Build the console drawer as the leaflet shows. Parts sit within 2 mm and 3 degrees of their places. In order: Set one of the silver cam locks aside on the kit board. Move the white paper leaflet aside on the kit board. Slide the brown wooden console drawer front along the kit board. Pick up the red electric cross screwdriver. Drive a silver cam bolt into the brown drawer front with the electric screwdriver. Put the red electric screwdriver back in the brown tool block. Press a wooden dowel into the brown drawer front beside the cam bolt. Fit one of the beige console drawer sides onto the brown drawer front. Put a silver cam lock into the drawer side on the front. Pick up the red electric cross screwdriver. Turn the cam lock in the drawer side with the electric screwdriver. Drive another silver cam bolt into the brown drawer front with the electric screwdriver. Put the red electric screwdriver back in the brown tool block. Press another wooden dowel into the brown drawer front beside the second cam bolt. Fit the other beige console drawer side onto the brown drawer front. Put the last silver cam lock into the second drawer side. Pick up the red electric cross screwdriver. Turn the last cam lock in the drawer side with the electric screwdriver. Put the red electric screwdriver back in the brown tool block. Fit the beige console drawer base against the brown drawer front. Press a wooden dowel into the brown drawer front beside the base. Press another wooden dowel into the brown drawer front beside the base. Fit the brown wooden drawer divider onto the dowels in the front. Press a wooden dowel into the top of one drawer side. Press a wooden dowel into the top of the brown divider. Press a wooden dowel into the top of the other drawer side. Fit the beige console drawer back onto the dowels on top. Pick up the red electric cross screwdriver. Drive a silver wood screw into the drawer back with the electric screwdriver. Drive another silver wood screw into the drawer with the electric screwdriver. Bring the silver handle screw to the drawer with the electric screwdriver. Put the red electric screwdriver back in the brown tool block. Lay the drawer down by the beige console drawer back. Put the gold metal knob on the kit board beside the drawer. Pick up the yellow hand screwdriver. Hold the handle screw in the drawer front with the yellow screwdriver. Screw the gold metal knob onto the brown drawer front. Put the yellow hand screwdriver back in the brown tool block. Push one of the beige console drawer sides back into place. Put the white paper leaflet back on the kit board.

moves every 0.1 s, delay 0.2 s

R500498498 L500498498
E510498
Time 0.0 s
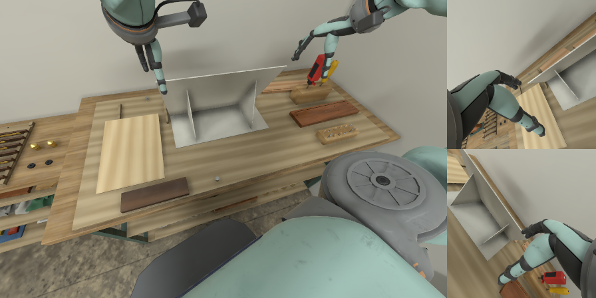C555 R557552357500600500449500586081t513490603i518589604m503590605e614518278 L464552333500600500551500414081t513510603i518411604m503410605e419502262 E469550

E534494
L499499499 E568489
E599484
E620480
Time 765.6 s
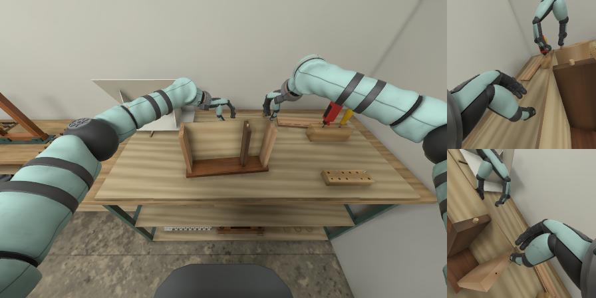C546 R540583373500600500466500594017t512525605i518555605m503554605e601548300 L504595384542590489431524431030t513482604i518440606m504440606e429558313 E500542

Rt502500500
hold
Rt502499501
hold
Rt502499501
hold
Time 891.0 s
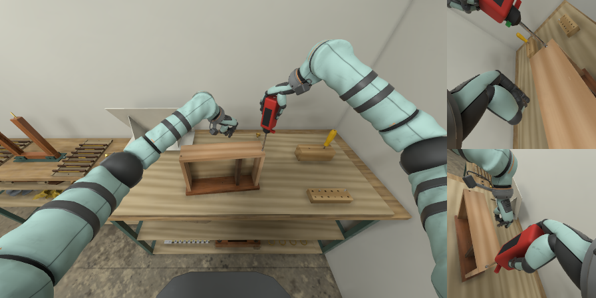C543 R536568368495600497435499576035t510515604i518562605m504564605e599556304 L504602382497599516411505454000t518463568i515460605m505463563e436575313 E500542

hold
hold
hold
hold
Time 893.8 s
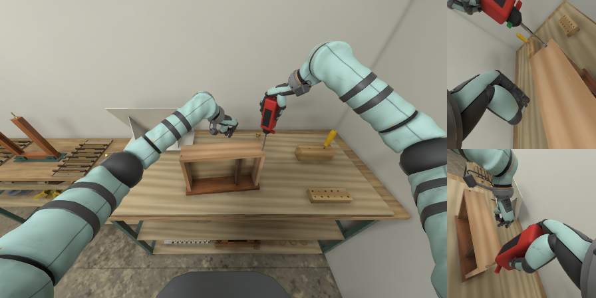C543 R537569368494600497434498575035t509515604i518562605m504564605e599556304 L504602382497599516411505454000t518463568i515460605m505463563e436575313 E500542

hold
R500508500
hold
hold
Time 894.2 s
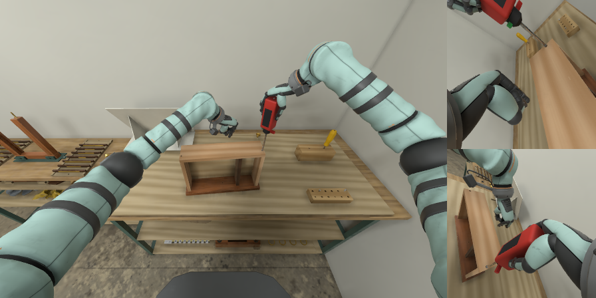C543 R536569368494600497434499575035t509515604i518562605m504564605e599556304 L504602382497599516411505454000t518463568i515460605m505463563e436575313 E500542

R501508500
hold
hold
hold
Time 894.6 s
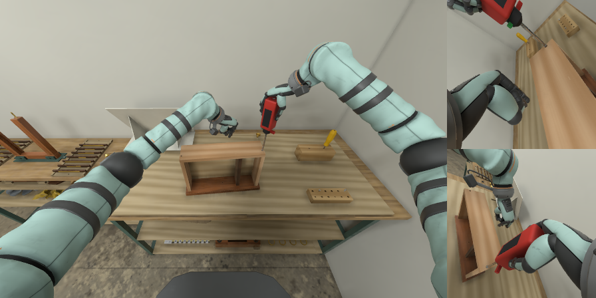C543 R536569368494600497434498575035t509515604i518562605m504564605e600557304 L504602382497599516411505454000t518463568i515460605m505463563e436575313 E500542

hold
hold
hold
R501508500
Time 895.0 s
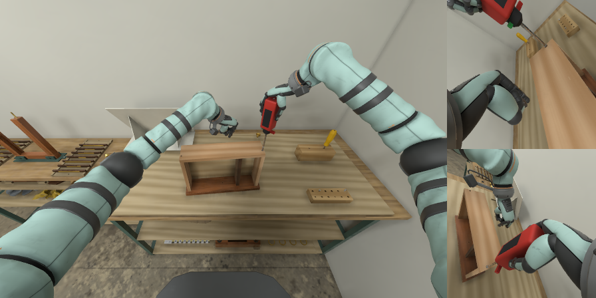C543 R536569368494600497434498575035t509515604i518562605m504564605e600557304 L504602382497599516411505454000t518463568i515460605m505463563e436575313 E500542

hold
hold
R501508501
hold
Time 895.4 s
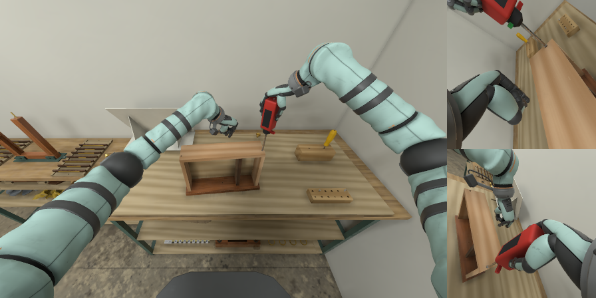C543 R536569368494600497434498575035t509515604i518562605m504564605e600557304 L504602382497599516411505454000t518463568i515460605m505463563e436575313 E500542

hold
hold
hold
R501508500
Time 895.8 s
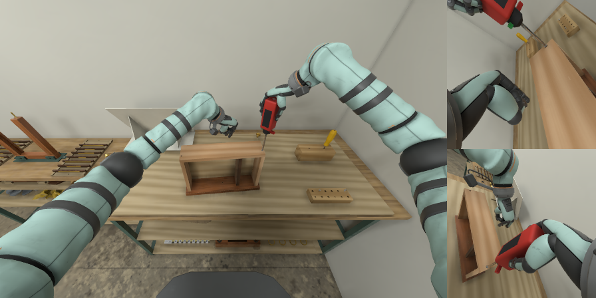C543 R536570368494600497434498575035t509515604i518562605m504564605e600557304 L504602382497599516411505454000t518463568i515460605m505463563e436575313 E500542

hold
hold
hold
R501508501
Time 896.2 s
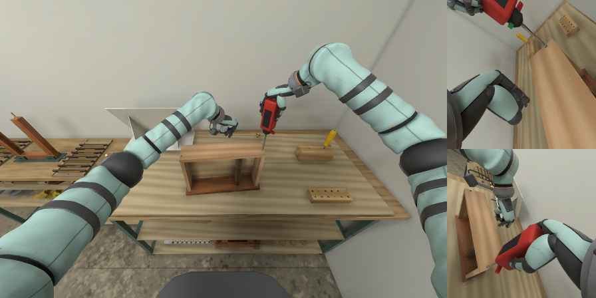C543 R536570368494600497434498575035t509515604i518562605m504564605e600557304 L504602382497599516411505454000t518463568i515460605m505463563e436575313 E500542

hold
hold
hold
hold
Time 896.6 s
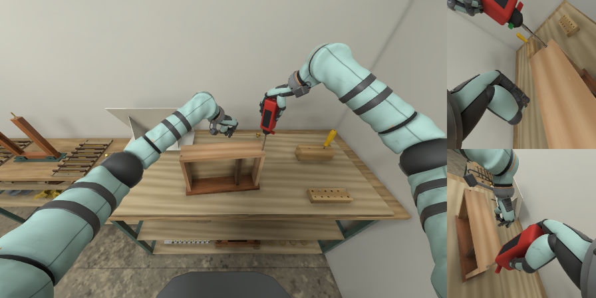C543 R536570368494600497434498575035t509515604i518562605m504564605e600557304 L504602382497599516411505454000t518463568i515460605m505463563e436575313 E500542

hold
hold
hold
hold
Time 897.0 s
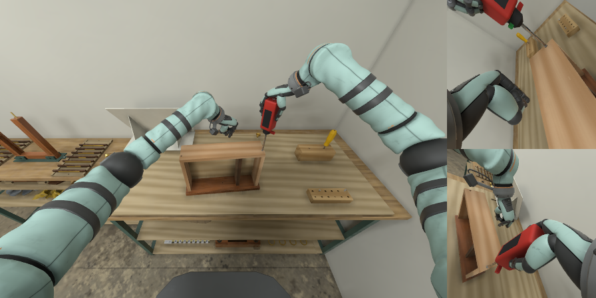C543 R536570368494600497434498575035t509515604i518562605m504564605e600557304 L504602382497599516411505454000t518463568i515460605m505463563e436575313 E500542

hold
hold
Rt510547476m500478493
hold
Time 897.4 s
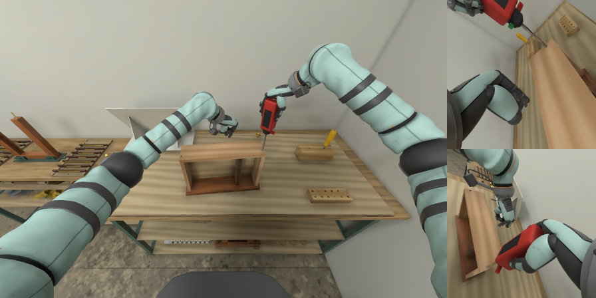C543 R536570368494600497434498575035t508515604i518562605m504564605e600557304 L504602382497599516411505454000t518463568i515460605m505463563e436575313 E500542

hold
hold
hold
hold
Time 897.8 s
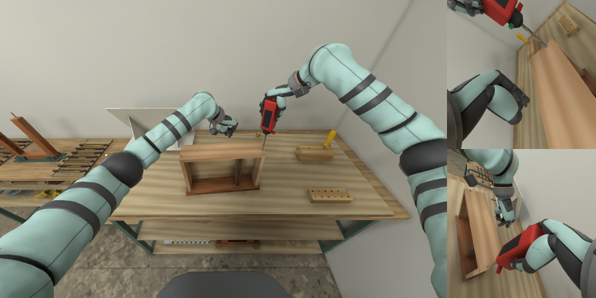C543 R536570368494600497434498575035t507516604i518562605m504564606e600557304 L504602382497599516411505454000t518463568i515460605m505463563e436575313 E500542

hold
hold
hold
hold
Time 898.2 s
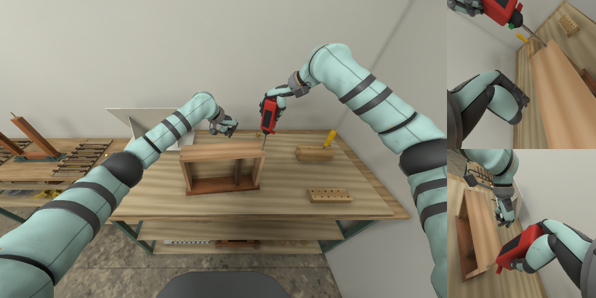C543 R536570368494600497434498575035t506516604i518562605m504564606e600557303 L504602382497599516411505454000t518463568i515460605m505463563e436575313 E500542

hold
hold
hold
Rt513547476m500477492
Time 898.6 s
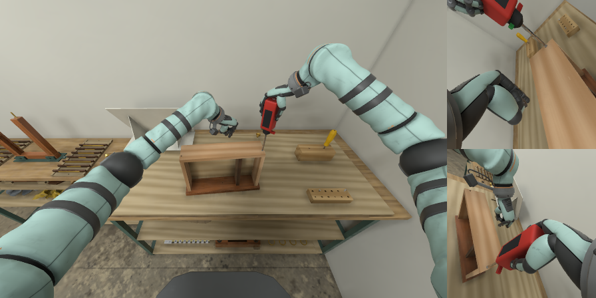C543 R536570368494600497434498575035t506516604i519562605m504565606e600557303 L504602382497599516411505454000t518463568i515460605m505463563e436575313 E500542

hold
hold
R501507500
hold
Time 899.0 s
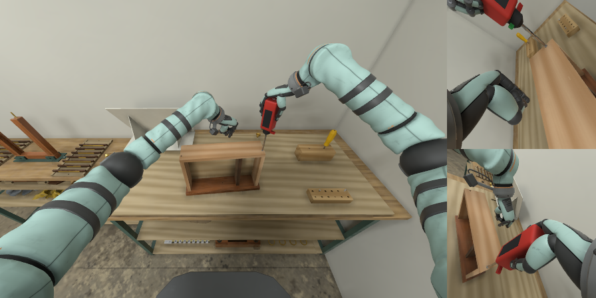C543 R536570368494600497434498575035t507516604i519562605m503564606e600557303 L504602382497599516411505454000t518463568i515460605m505463563e436575313 E500542

hold
hold
Rt514547476
hold
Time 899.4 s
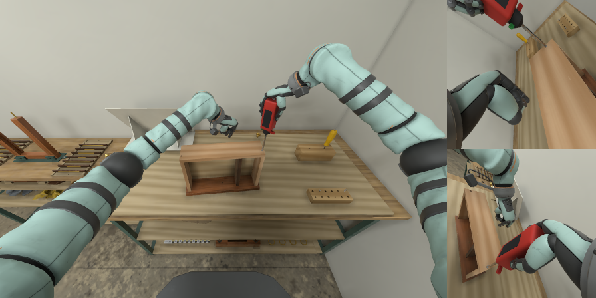C543 R536570368494600497434498575035t507516604i518562605m503564606e600557303 L504602382497599516411505454000t518463568i515460605m505463563e436575313 E500542

hold
hold
hold
hold
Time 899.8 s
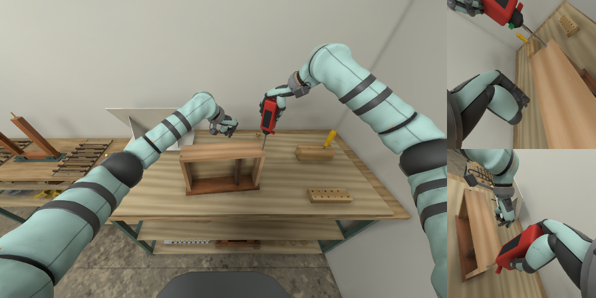C543 R536570368494600497434498575035t507516604i518562605m503564606e600557303 L504602382497599516411505454000t518463568i515460605m505463563e436575313 E500542

hold
hold
hold
hold
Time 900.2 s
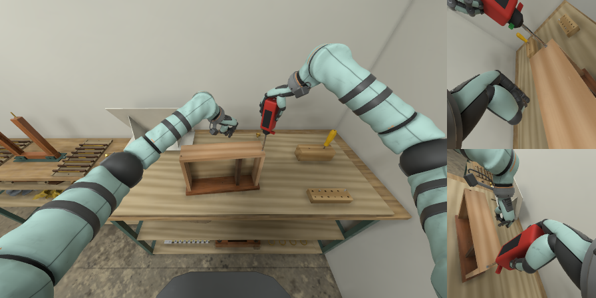C543 R536570368494600497434498575035t507516604i518562605m503564606e600557303 L504602382497599516411505454000t518463568i515460605m505463563e436575313 E500542

hold
hold
R501508500
hold
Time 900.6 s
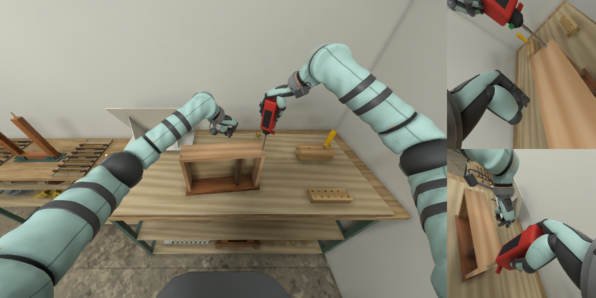C543 R536570368494600497434498575035t507516604i518562605m503564606e600557303 L504602382497599516411505454000t518463568i515460605m505463563e436575313 E500542

R501509500t511547476m501478492
hold
hold
hold
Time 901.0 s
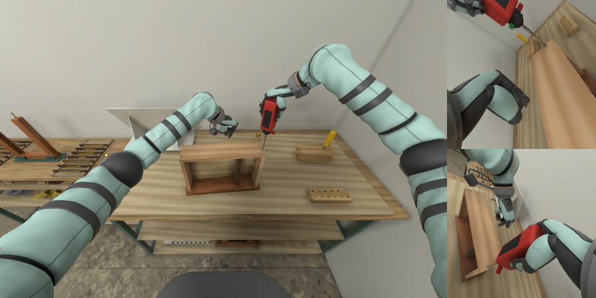C543 R536570368494600497434498575035t506516604i519562605m505565606e600557304 L504602382497599516411505454000t518463568i515460605m505463563e436575313 E500542

hold
R502509501
hold
hold
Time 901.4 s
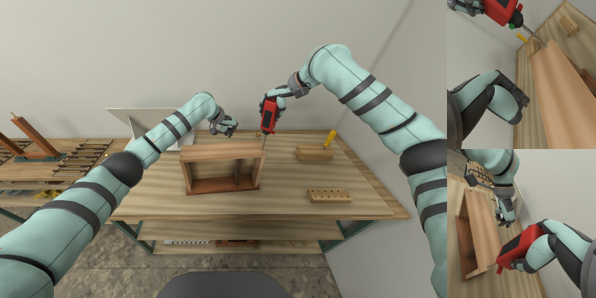C543 R536570368494600497434498575035t505516604i519562605m505565606e600557304 L504602382497599516411505454000t518463568i515460605m505463563e436575313 E500542

R501510501
hold
R501509501
hold
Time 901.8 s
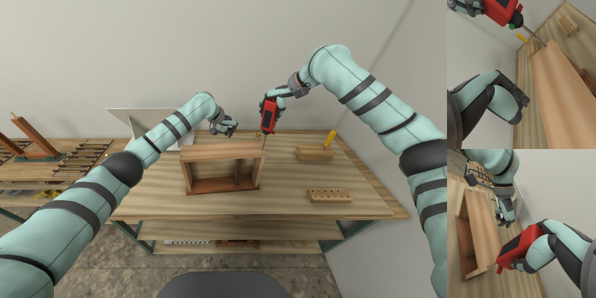C543 R536570368494600497434498575035t505516603i519562605m505565606e600557304 L504602382497599516411505454000t518463568i515460605m505463563e436575313 E500542

hold
hold
hold
R502509500
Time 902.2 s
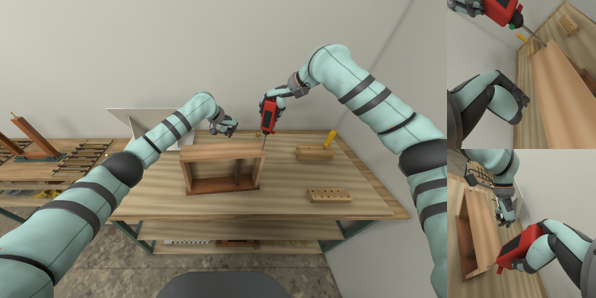C543 R536570368494600497434498575035t505516603i519562605m505565606e600557304 L504602382497599516411505454000t518463568i515460605m505463563e436575313 E500542

hold
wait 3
R502510501
hold
hold
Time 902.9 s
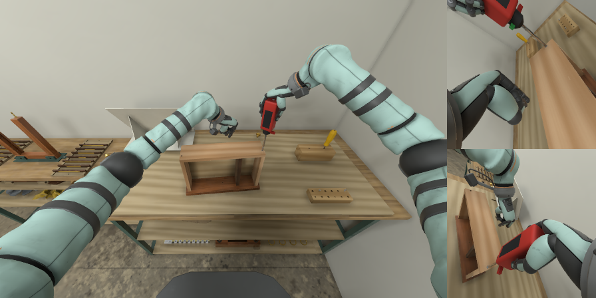C543 R536570368494600497434498575035t505516603i519562605m505565606e600557304 L504602382497599516411505454000t518463568i515460605m505463563e436575313 E500542

hold
R501502501
R501495501
R501487500
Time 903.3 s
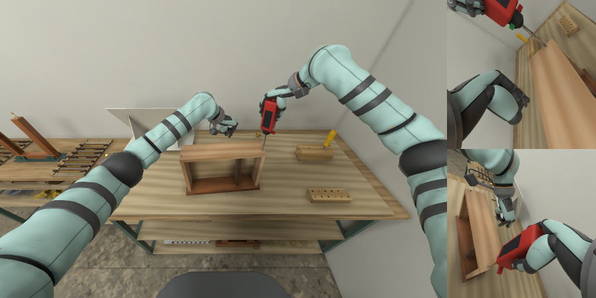C543 R536570368494600497434498575035t504516603i519562605m505565606e600557304 L504602382497599516411505454000t518463568i515460605m505463563e436575313 E500542

R502480498
R511484494
R523493491501499499500t509547476
R533508489
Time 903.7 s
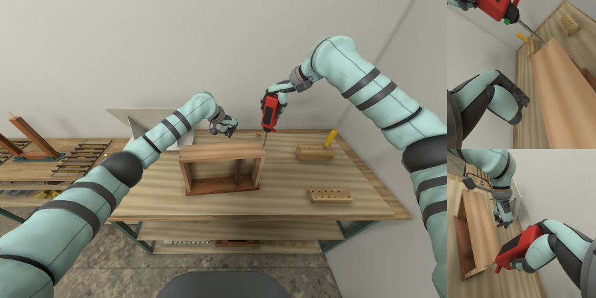C543 R537566367494600496435499576035t508516604i518562605m505564606e599554302 L503602381497599516411505454000t518463568i515460605m505463563e436575311 E500542

R539520490500499500500
R542525491
R542525492500499500500
R540524491
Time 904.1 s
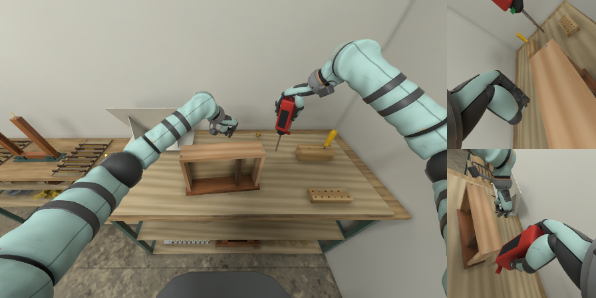C543 R553571364495600497434499575035t506516604i518562605m505564606e611558293 L504602381497599516411505454000t518463568i515460605m505463563e436576312 E500542

R539524489500499499500
R539524489e514514478
R540524490500499499500e511515480
R540524490t509547477
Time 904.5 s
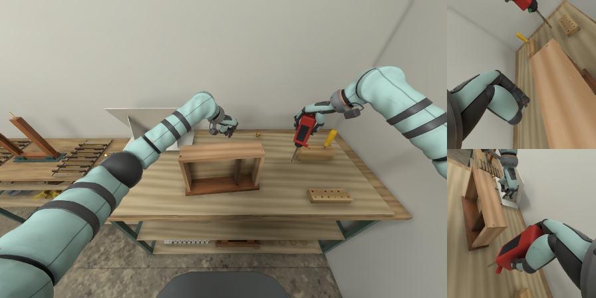C543 R569582361495600497433498574035t506516604i518562605m505564606e617563283 L503602381497599516411505454000t518463568i515460605m505463563e435575312 E500542

R540524490500499499500
R540525491500498499500
R539524491
R537522491
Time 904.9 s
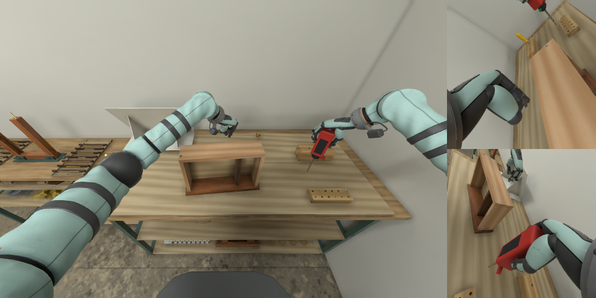C543 R590595357495600498432499573035t505516603i518562605m505565606e623569272 L503602381497599516411505454000t518463568i515460605m505463563e435575312 E500542

R533520491500499499500
R526515492
R517509495
R507503497
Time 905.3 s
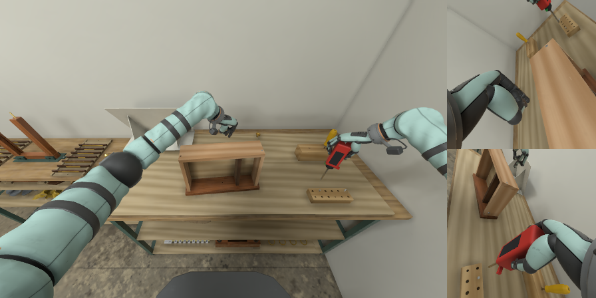C543 R604605354496600497430499572035t505516603i518562605m505565606e625572268 L503602381497599516411505454000t518463568i515460605m505463563e435575312 E500542

hold
hold
hold
hold
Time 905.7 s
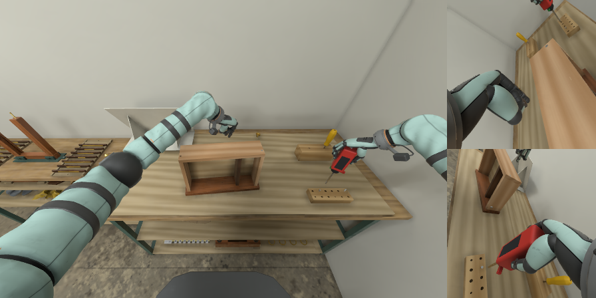C543 R609608353496600497430499572035t505516603i518562605m505565606e625573267 L503602381497599516411505454000t518463568i515460605m505463563e435575312 E500542

R499503499t508541483i499474491m499480494
R499509499t507536487i499478493m499483495
R499511498t506532489i498481494m500484495
R499511498t505530491i497483495
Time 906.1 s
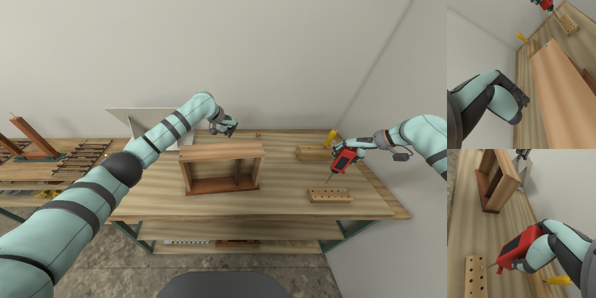C543 R609610353496600497430499572035t505516603i520562605m504565606e624574267 L503602381497599516411505454000t518463568i515460605m505463563e435575312 E500542

R499511498t504528492i498484496m500485496
R498509499t504526493i499485496m500486496
R498504499m500487497
R498500498t504525494i499486497
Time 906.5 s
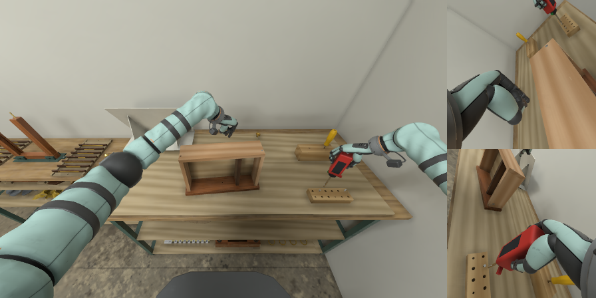C543 R609616353496600497430499572036t505515604i518562605m504565606e624577266 L503602381497599516411505454000t518463568i515460605m505463563e435575312 E500542

Rt503524494
Ri499487497
Rm500488497
R499497498500500501500t503523495
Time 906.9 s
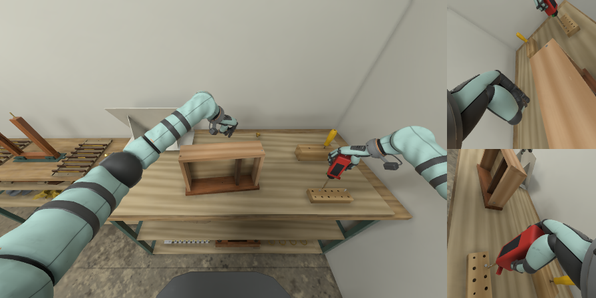C543 R609617353496600497430499572036t505515603i518562605m504565606e623578266 L503602381497599516411505454000t518463568i515460605m505463563e435575312 E500542

R498498496501500502500
R497498496501500502500
R498498496501500502500
hold
hold
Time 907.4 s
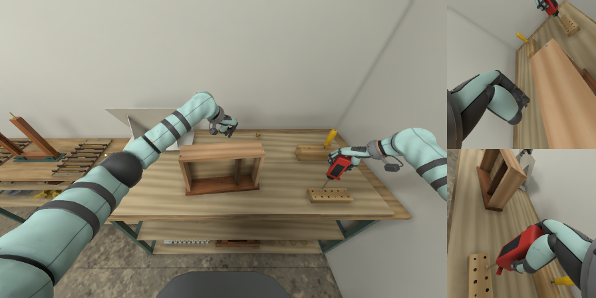C543 R609617352493600498430497572036t504515603i518562605m504565606e624579265 L503602381497599516411505454000t518463568i515460605m505463563e435575312 E500542

hold
R497497499
hold
R497498498
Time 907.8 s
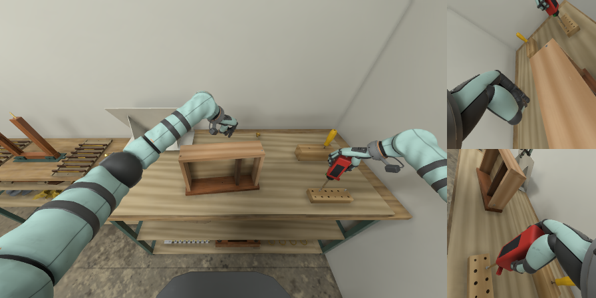C543 R608618352493600498430496572036t504515603i518562605m504565606e624579265 L503602381497599516411505454000t518463568i515460605m505463563e435575312 E500542

R498498498t502523495
R499499499
R499499499
hold
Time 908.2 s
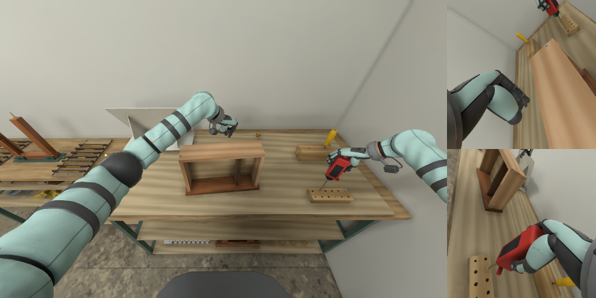C543 R608618352493600498430496572036t504515603i518562605m504565606e624579265 L503602381497599516411505454000t518463568i515460605m505463563e435575312 E500542

R499499498
hold
R498499499
R498499499
